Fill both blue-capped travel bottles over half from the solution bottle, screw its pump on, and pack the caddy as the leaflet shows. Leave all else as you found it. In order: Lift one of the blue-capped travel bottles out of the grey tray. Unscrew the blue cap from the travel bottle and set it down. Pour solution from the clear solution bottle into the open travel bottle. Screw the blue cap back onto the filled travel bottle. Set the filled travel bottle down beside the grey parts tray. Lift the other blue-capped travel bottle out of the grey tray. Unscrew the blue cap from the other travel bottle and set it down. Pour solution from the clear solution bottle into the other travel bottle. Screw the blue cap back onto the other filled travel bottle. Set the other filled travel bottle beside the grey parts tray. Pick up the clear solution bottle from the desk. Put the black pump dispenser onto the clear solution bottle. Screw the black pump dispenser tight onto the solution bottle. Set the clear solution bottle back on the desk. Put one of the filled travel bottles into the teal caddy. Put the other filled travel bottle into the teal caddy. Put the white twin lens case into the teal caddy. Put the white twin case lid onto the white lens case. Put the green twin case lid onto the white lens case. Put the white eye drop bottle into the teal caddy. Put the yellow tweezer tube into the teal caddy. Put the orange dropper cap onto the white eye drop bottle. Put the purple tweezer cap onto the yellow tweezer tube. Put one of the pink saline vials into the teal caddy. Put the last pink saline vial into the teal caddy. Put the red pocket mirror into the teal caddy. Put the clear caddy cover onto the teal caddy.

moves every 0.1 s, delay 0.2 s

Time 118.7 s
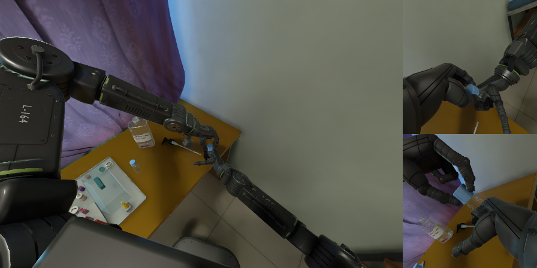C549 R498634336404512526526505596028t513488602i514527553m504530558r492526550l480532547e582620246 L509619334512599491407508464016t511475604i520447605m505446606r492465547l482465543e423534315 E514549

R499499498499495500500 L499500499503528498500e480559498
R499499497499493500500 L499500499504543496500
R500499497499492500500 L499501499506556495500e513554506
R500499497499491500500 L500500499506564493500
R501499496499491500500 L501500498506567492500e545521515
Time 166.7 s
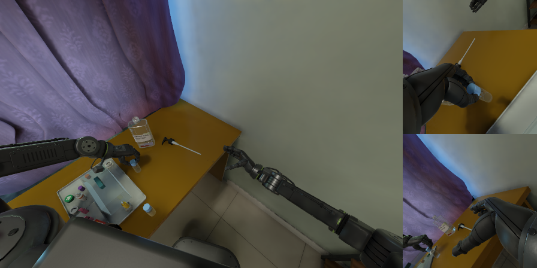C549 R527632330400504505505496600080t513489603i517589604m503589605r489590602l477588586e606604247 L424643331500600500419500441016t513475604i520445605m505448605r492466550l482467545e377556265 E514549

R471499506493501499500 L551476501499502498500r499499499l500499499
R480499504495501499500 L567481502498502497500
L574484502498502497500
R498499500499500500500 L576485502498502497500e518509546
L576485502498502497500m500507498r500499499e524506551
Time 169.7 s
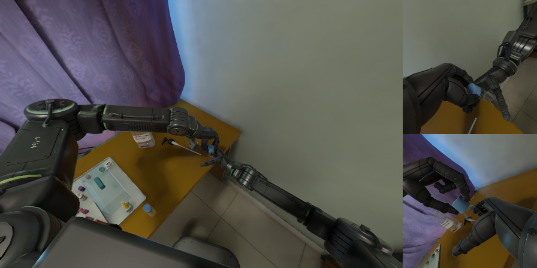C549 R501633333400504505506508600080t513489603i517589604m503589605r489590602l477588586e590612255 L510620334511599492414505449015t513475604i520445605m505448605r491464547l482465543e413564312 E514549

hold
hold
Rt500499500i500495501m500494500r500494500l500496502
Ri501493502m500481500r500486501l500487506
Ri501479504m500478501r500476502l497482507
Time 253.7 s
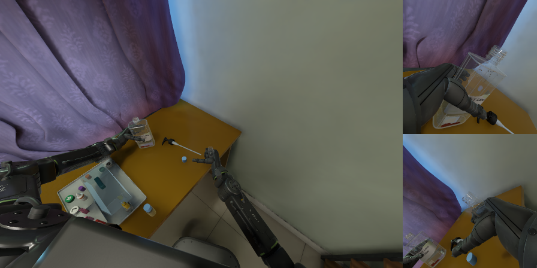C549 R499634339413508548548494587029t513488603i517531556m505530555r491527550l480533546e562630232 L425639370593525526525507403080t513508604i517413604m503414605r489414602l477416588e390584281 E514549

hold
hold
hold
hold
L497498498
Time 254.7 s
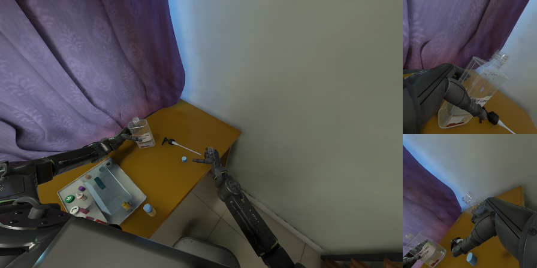C549 R499634339413508548548495587029t513488603i517531556m505530555r491527550l480533546e562630232 L421638369593526526525507403080t513507604i517415605m503414605r489414602l477415587e388582280 E514549

L469491490
L482494493
hold
hold
hold
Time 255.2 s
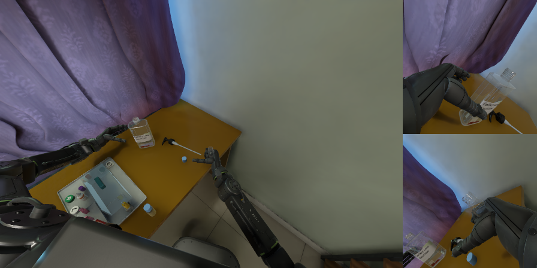C549 R499634339413508548548494587029t513488603i517531556m505530555r491527550l480533546e562630232 L405634365593525526525507403080t513507604i517415605m503414605r489414602l477415587e386579278 E514549

hold
hold
hold
L502498499
hold
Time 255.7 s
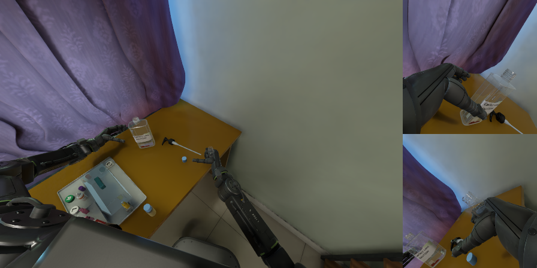C549 R499634339413508548548494587029t513488603i517531556m505530555r491527550l480533546e562630232 L405634365593525526525507403080t513507604i517415605m503414605r489414602l477415587e386578278 E514549

hold
hold
hold
Li501499500r500503500
Lt500501500i502498500m501498500r500519498l501510504
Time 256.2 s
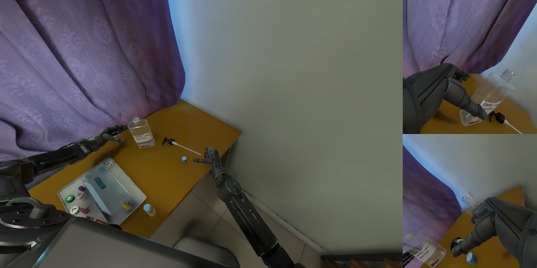C549 R499634339413508548548494587029t513488603i517531556m505530555r491527550l480533546e562630232 L405634365593525526525507403080t513507604i517415605m503414605r489414602l477415587e386578278 E514549

Lt500503499i502497499m501497500r501546482l504535501
Lm502496500r502547460l506550482
Lr503528458l504538461
Ll502515464
Ll500501483
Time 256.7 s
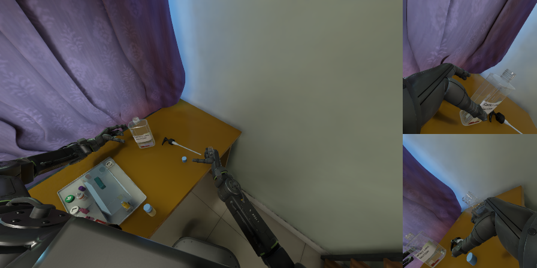C549 R499634339413508548548494587029t513488603i517531556m505530555r491527550l480533546e562630232 L405634365593525526525507403080t513509604i519413605m504411605r490459583l480452587e386578278 E514549

Ll500498495
Lr500500499l500499498
Lr500500499l501500498e500506498
L501499499e501510494
Le501513491
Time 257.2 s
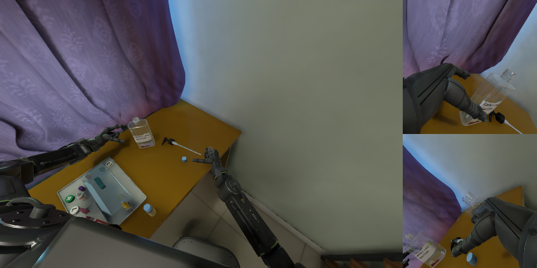C549 R499634339413508548548494587029t513488603i517531556m505530555r491527550l480533546e562630232 L405634365593525526525507403080t513510603i519413605m505410605r491466556l482467552e386578278 E514549

Ll500500499e501514492
Le502515490
Le503516490
Le504517490
Le505518491
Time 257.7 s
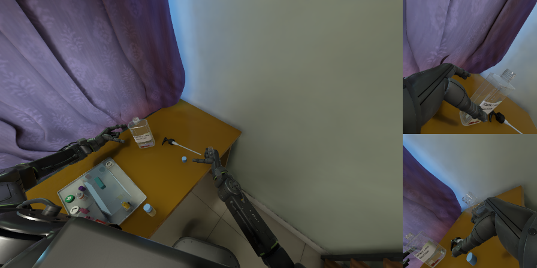C549 R499634339413508548548494587029t513488603i517531556m505530555r491527550l480533546e562630232 L405634365593526525524507403080t513510603i519413605m505410605r491467556l482467550e386584273 E514549

Lt500496501i501500500m500501500e506519491
L505501489499500501500t500489501i501506500m500507500
L511502476496500502500t500485501i500511500m500512500
L521504460493501504500t500487500i500510500m500512500e480479466
L531507448490502506500t500489500i500510500m500512500e478470462
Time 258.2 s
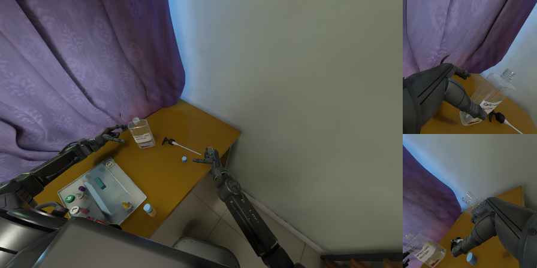C549 R499634339413508548548495587029t513488603i517531556m505530555r491527550l480533546e562630232 L405634364593526525525507403079t513506604i520415606m505412605r491467556l482467550e387590269 E514549

L541509443488504509500t499494500i500511500m500512500e480466465
L550510444487505512500t500496500i500506500m500508500
L558511448487507516500t501479497i499505500m500507499r500500499l500500499
L563510453487509518500t500497500i500503500m500503500r500499500l501500500
L567509459489511522500t501488498i500509499m500508499r500500499
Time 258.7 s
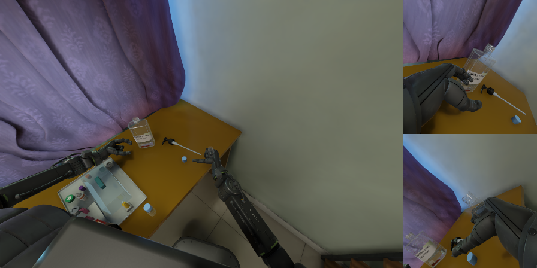C549 R499634339413508548548494588029t513488603i517531556m505530555r491527550l480533546e562630233 L421639342589542517522493403044t513489605i520433606m505432605r491467556l482467550e378575252 E514549

L571508465491513526500t499507501i501501500m500501501r500500501
L563506475494512525500m500499500
L545503486497509522500
L530501495500507518500t500503500
L524501497500506516500
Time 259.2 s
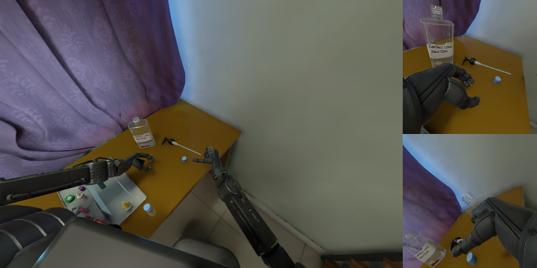C549 R499634339413508548548495587029t513488603i517531556m505530555r491527550l480533546e562630233 L447644327573569498511485402034t513483604i520437606m505436605r492466556l483467550e377567261 E514549

L526501497500507515500
L531502500501508518500
L541502511503510526500
L550502525506511533500e550579531
L551501539509511535500
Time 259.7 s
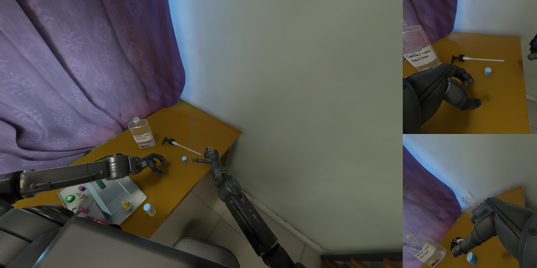C549 R499634339413508548548494587029t513488603i517531556m505530555r491527550l480533546e562630233 L459645325551585492506487401038t513486604i520436606m505435605r492466556l483467550e381575267 E514549

L545501546510510531500
L533504541508507523500
L521507529506504515500
L510506515504501508500
hold
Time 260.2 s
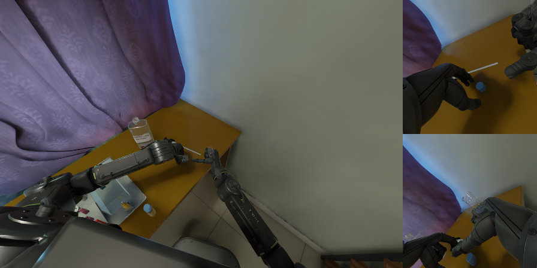C549 R499634339413508549548495587029t513488603i517531556m505530555r491527550l480533546e561630232 L477648341507600497494497400038t513486604i520436606m505435605r492466556l483467550e404603282 E514549

hold
hold
hold
hold
hold
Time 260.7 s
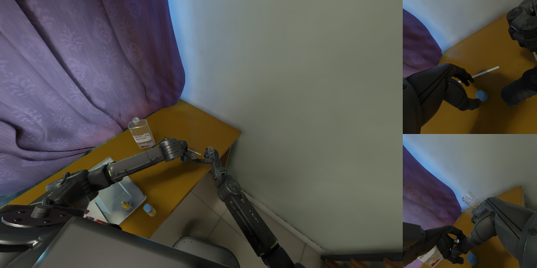C549 R499634339413508548548494587029t513488603i517531556m505530555r491527550l480533546e561630232 L479649345500600500493500400038t513486604i520436606m505435605r492466556l483467550e410606285 E514549

L499500499
L499500500
L499500500
hold
hold
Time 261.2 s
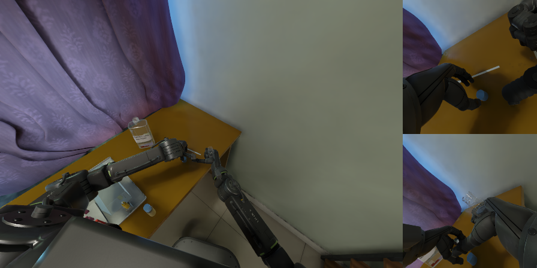C549 R499634339413508548548494587029t513488603i517531556m505530555r491527550l480533546e561630232 L479650345500600500493500400038t513486604i520436606m505435605r492466556l483467550e410606285 E514549

hold
L501510498
L501520498500501501500
L501526498
L500524499
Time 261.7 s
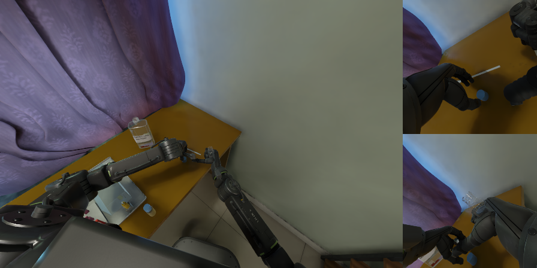C549 R499634339413508548548494587029t513488603i517531556m505530555r491527550l480533546e561630232 L478651345500600500493500400038t513486604i520436606m505435605r492466556l483467550e410606285 E514549

L500516499
hold
hold
hold
hold
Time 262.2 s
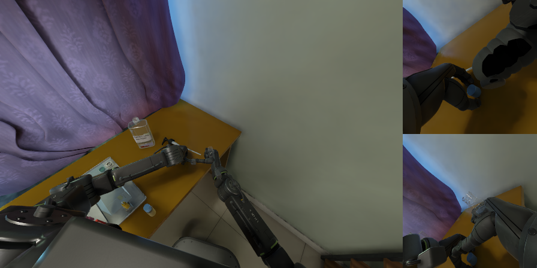C549 R499634339413508548548494587029t513488603i517531556m505530555r491527550l480533546e561630232 L478660345500600500492500400038t513486604i520436606m505435605r492466556l483467550e411608283 E514549

hold
L501499499
L502498499
hold
hold
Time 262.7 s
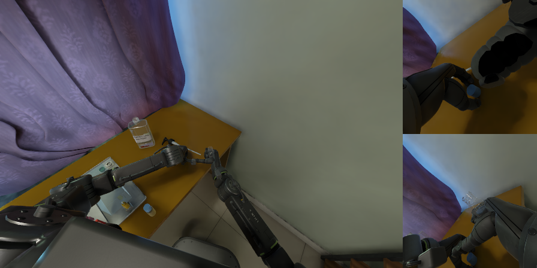C549 R499634339413508548548495587029t513488603i517531556m505530555r491527550l480533546e561630232 L478660345500600500492500400038t513486604i520436606m505435605r492466556l483467550e411608283 E514549

hold
Lt500497500i500504500m500502500
Lt500491500i500510500m500508500
Lt500488500i500513500m500512500
Lt500489500i499507499m500512500
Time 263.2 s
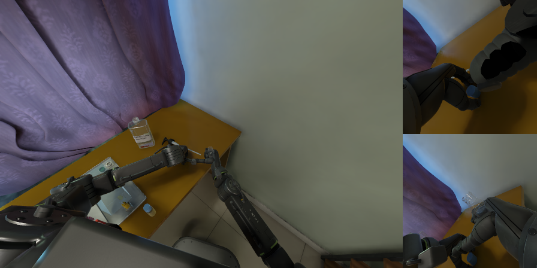C549 R499634339413508548548495587029t513488603i517531556m505530555r491527550l480533546e561630232 L479659345500600500492500400037t513486604i520436606m505435605r492466556l483467550e411609283 E514549

Lt500496500i499506499m500505500
Lt500498499m500501499r500500499
L500500499t501491497i499507499m500503498r500500498l500500499
Lt502483494i499509497m500506497r500500497l500500498
Lt502481494i499509497m499507497
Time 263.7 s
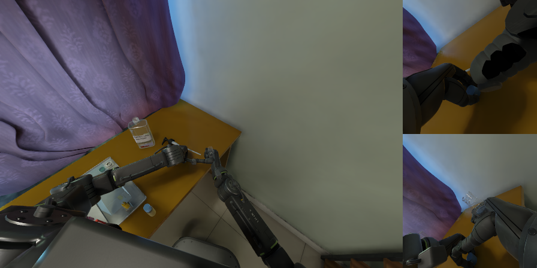C549 R499634339413508548548494587029t513488603i517531556m505530555r491527550l480533546e561630232 L479659345500600500492500400018t512478605i520448606m505446605r492466556l483467550e411609283 E514549

Li498511496m499508497r500500497l501500498
Ll501500498
Lr500500498
Lr500500498l500500498
hold
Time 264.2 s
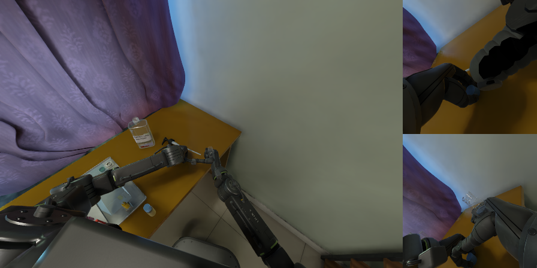C549 R499634339413508548548495587029t513488603i517531556m505530555r491527550l480533546e561630232 L479659345500600500492500400016t512476604i520448606m505446605r492467552l483467547e411609283 E514549

L501497499r500500498l500500498
L500484499500499500500
L500470499500498500500e496492508
L501462499499496500500r500499499l500499499e498490511
L506459498499495499500e495472529
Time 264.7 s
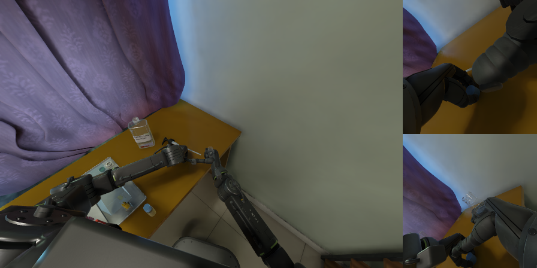C549 R499634339413508548548495587029t513488603i517531556m505530555r491527550l480533546e561630232 L479658345500600500492500400016t512476604i520448606m505447605r492467549l482467545e411608283 E514549

L507459498499494499500e491442549
L508462497498492499500e494417562
L509468496497490500500r500499499l500499499e506411560
L511472495496488500500e518416551
L513474494497487500500e527425541
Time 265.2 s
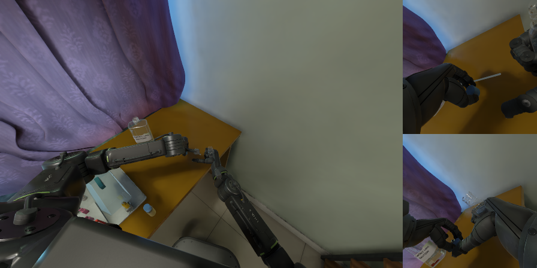C549 R499634339413508548548494587029t513488603i517531556m505530555r491527550l480533546e561630232 L482641344501600500500500400016t512476604i520448605m505447605r492466548l482466544e408591298 E514549

L515474494497487499500e533433532
Re500500501 L524468492496483499500r499499499e547428529
L536459489495477498500e565420525
L544452486495471498500e575417516
L547450485495470498500e576425504
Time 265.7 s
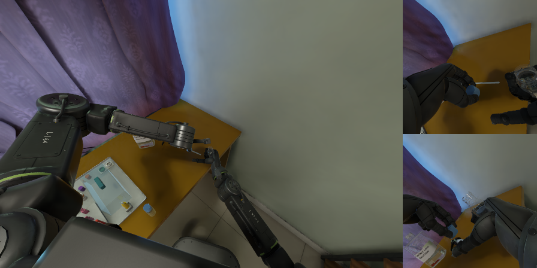C549 R499634339413508548548494587029t513488603i517531556m505530555r491527550l480533546e561630232 L489629342504600496519495402016t512476604i520448605m505447605r492465547l482465543e420559316 E514549

L541463485495474499500e564446497
L531484488496481499500e551467495
L519500492497489499500e533487497
L509504496
hold
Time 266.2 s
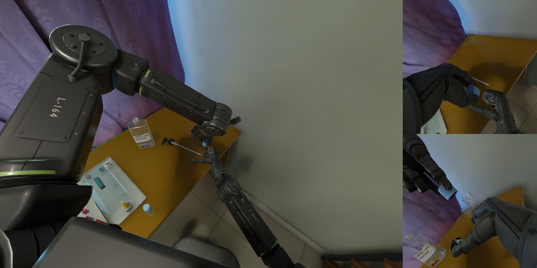C549 R499634339413508548548494587029t513488603i517531556m505530555r491527550l480533546e561630232 L506613336510599492555488417016t512476604i520448605m505447605r491464547l482465543e448530319 E514549

hold
hold
L500499499
hold
L501501500
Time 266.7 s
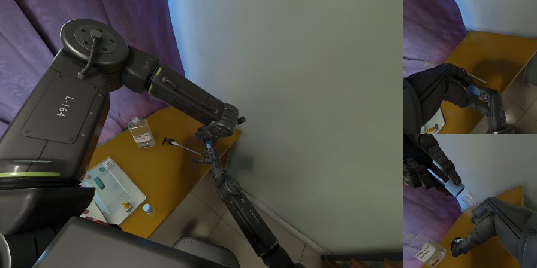C549 R499634339413508548548494587029t513488603i517531556m505530555r491527550l480533546e561630232 L509614335511599491558486420016t512476604i520448605m505447605r491464547l482465543e453529319 E514549

L501504500e507498499
L501505499
hold
hold
L500500499
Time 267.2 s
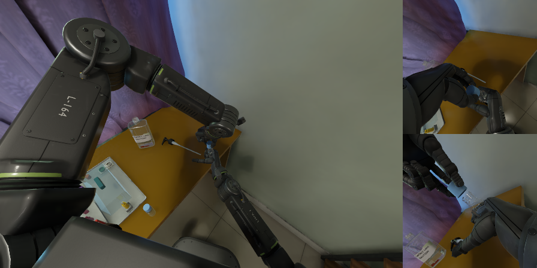C549 R499634339413508548548494587029t513488603i517531556m505530555r491527550l480533546e561630232 L509615335511599491558486420016t512476604i520448605m505447605r491464547l482465543e454529319 E514549

hold
hold
L500499499
L500500499
L500502500e503500500
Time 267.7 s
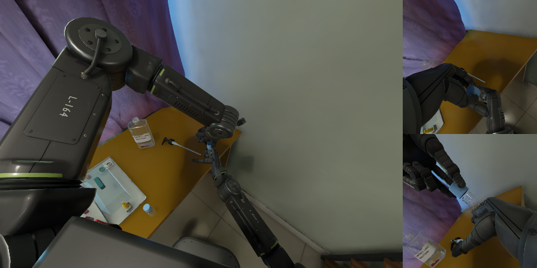C549 R499634339413508548548495587029t513488603i517531556m505530555r491527550l480533546e561630232 L509616335511599491558486420016t512476604i520448605m505447605r491464547l482465543e454529319 E514549

L500504500499500500500e506498499
L501505499e508496498
L501506499e508496498
hold
R500499499 L500498499e499502501
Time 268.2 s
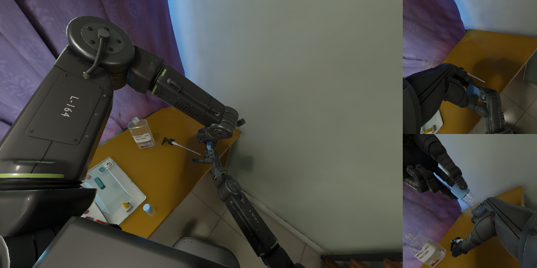C549 R499634339413508548548495587029t513488603i517531556m505530555r491527550l480533546e561630232 L509617335511599490558485420016t512476604i520448605m505447605r491464547l482465543e456528318 E514549

hold
hold
hold
L500500499
hold
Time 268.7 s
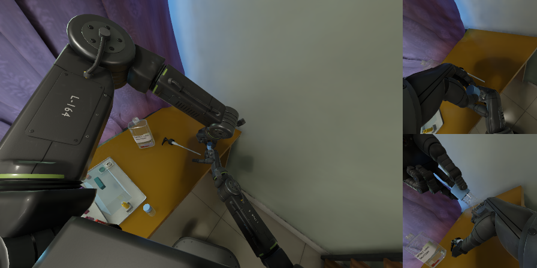C549 R499634339413507548548495587029t513488603i517531556m505530555r491527550l480533546e560630232 L509617336511599490558485420016t512476604i520448606m505447605r491464547l482465543e456528318 E514549

L499499499
L499495499e501495498
L499492500e501491496
Lt501482494
L500495499
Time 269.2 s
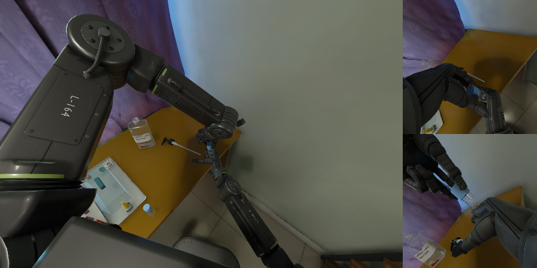C549 R499634339413508548548494587029t513488603i517531556m505530555r491527550l480533546e561630232 L509616336511599490558485420016t512476604i520448606m505447605r491464547l482465543e456526318 E514549

hold
hold
hold
hold
hold
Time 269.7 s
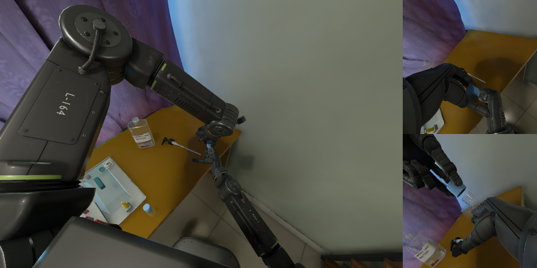C549 R499634339413508548548495587029t513488603i517531556m505530555r491527550l480533546e561630232 L509614336511599490558485420016t511476604i520448605m505446605r491464547l482465543e456525317 E514549

L499500499
hold
hold
hold
L500500499
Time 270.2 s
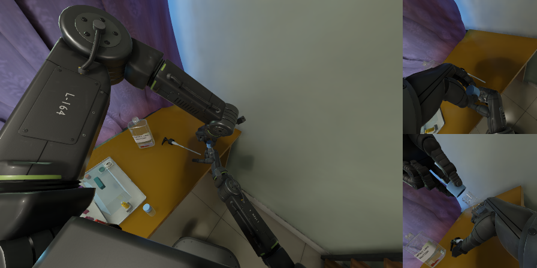C549 R499634339413508548548495587029t513488603i517531556m505530555r491527550l480533546e561630232 L509615336511599490558485420016t511476604i520448605m505446605r491464547l482465543e456525317 E514549

L501502499498501501500
L501505499496501502500
L501506499496501502500
L501506499497500502500
L501506499499500501500t503482494
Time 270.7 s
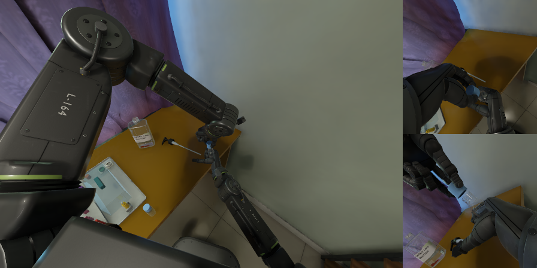C549 R499634339413508548548495587029t513488603i517531556m505530555r491527550l480533546e561630232 L509616336509599487557484420016t511476604i520448605m505446605r491464547l482465543e456527318 E514549

L501506498
R500499499 L500499499
hold
hold
hold
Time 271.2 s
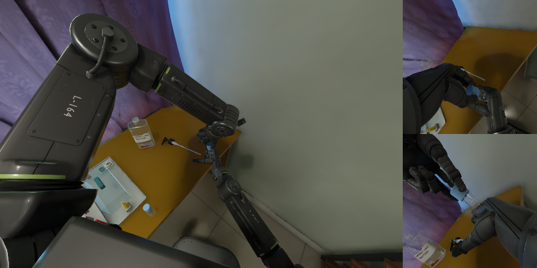C549 R499634339413507548548495587029t513488603i517531556m505530555r491527550l480533546e560630232 L509617336508599485558483420016t511476604i520448605m505446605r491464547l482465543e457527318 E514549

hold
Lt504483495
hold
hold
hold
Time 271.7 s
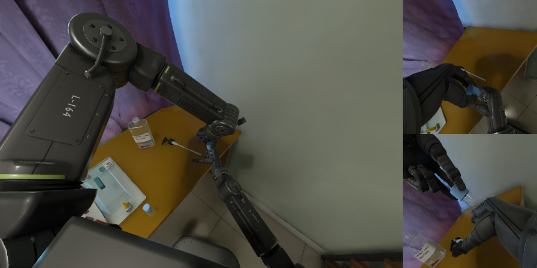C549 R499634339413507548548495587029t513488603i517531556m505530555r491527550l480533546e561630232 L509617336508599485558483420016t511476604i520448605m505446605r491464547l482465543e457527318 E514549

L500501499
hold
hold
hold
hold
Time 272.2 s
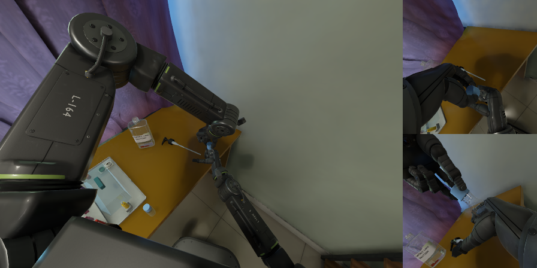C549 R499634339413507548548495588029t513488603i517531556m505530555r491527550l480533546e561630232 L509617336508599485558483420016t512476604i520448605m505446605r491464547l482465543e457527318 E514549

L499498498
L499499499
L500499500
L501498501
L501499500
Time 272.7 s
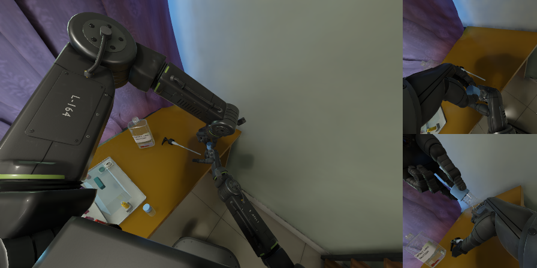C549 R499634339413507548548495587029t513488603i517531556m505530555r491527550l480533546e561630232 L509617336508599485557483420016t512476604i520448605m505447605r491464547l482465543e457527318 E514549

L500500499
hold
L500501498
L500501499
L500502499
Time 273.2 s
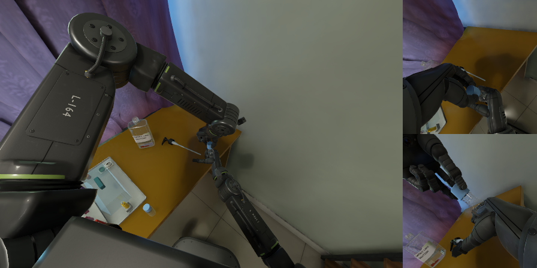C549 R499634339413508548548494587029t513488603i517531556m505530555r491527550l480533546e561630232 L509617336508599485558483420016t512476604i520448605m505447605r491464547l482465543e457527318 E514549

L500501499
hold
L500499498
L501498497
hold
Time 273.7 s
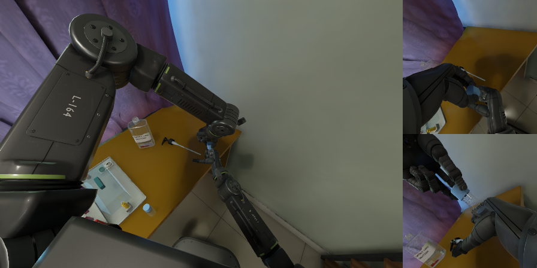C549 R499634339413507549548495587029t513488603i517531556m505530555r491527550l480533546e561630232 L509617336508599485558483420016t512476604i520448605m505447605r491464547l482465543e457528318 E514549

L500499498
L498498498
L498499498
L499500498
hold
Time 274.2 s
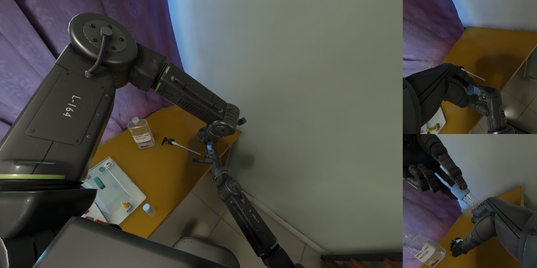C549 R499634339413508548548494587029t513488603i517531556m505530555r491527550l480533546e561630232 L509617335508599485558483420016t512476604i520448605m505447605r491464547l482465543e457527318 E514549

L500501499
L500501499
L500501499t502482494i498510497
L500501499
L500501498
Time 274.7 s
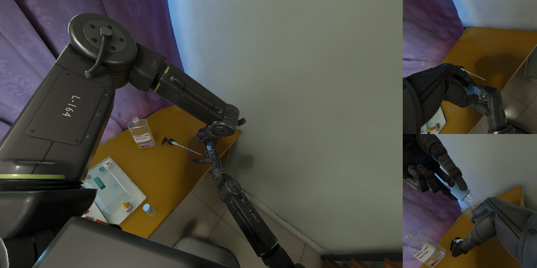C549 R499634339413508548548494587029t513488603i517531556m505530555r491527550l480533546e561630232 L509617335508599485558483420016t513476604i520448605m505447605r491464547l482465543e457527318 E514549

L500501498
L500501498
L500502499
hold
L500501499
